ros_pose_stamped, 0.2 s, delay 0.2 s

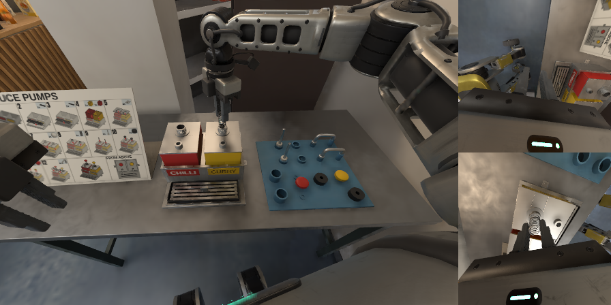R 510 -124 970, 0 0 -100, -96 -27 1, 21. L 280 200 1031, 0 0 -100, 92 -38 0, 22. Base. Head -17 49. Camera 115 -23 1267, 63 -19 -75, -29 -96 0
right_pose: {position: {x: 0.5101, y: -0.1235, z: 0.9704}, orientation: {x: 0.796, y: -0.606, z: -0.001, w: 0.002}}
right_gripper: {position: 0.0208}
left_pose: {position: {x: 0.2802, y: 0.1996, z: 1.0312}, orientation: {x: 0.832, y: 0.555, z: -0.001, w: 0.001}}
left_gripper: {position: 0.0221}
base: {forward: 0.0000, left: 0.0000, turn_left: 0.000}
head: {pan: -0.299, tilt: 0.851}

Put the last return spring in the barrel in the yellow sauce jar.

right_pose: {position: {x: 0.5100, y: -0.1234, z: 0.9474}, orientation: {x: 0.795, y: -0.606, z: -0.001, w: 0.002}}
right_gripper: {position: 0.0000}
